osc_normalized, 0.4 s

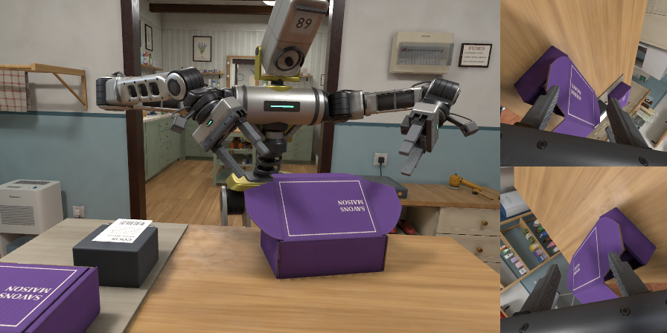R 496 -173 228, 37 60 -70, -50 -51 -70, 65. L 505 171 229, 36 -61 -70, 49 -52 70, 65. Base. Camera 1132 -299 355, -96 19 -21, 19 98 3

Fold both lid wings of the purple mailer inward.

[-0.136, -0.030, -0.139, 0.038, 0.133, -0.713, -0.05, -0.178, 0.035, -0.146, -0.038, 0.129, 0.737, -0.05, 0.000, 0.000, 0.000]
